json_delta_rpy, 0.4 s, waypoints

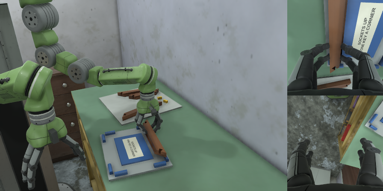R 632 -65 205, 0 0 -100, 0 100 0, 126, tips 18 -74 147, 18 74 147, -18 74 147, -18 -74 147. L 519 395 60, 0 0 -100, -47 -88 0, 24, tips 18 20 146, 18 -20 146, -18 -20 146, -18 20 146. Base. Camera 1204 -241 653, -68 61 -42, 69 73 -5

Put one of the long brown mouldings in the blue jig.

{"right": {"position": {"x": 0.2, "y": -0.1, "z": -0.1}, "rotation": {"roll": 0.1, "pitch": -0.1, "yaw": 0.0}}, "left": {"position": {"x": 0.7, "y": -3.0, "z": -19.9}, "rotation": {"roll": -0.1, "pitch": -0.2, "yaw": -0.1}, "grip": 0.07, "thumb": {"thumb_x": 0.0, "thumb_y": -19.9, "thumb_z": -8.9}, "index": {"index_x": 0.0, "index_y": 28.1, "index_z": -13.1}, "middle": {"middle_x": 0.0, "middle_y": 28.0, "middle_z": -13.0}, "ring": {"ring_x": 0.0, "ring_y": -27.1, "ring_z": -12.0}}}
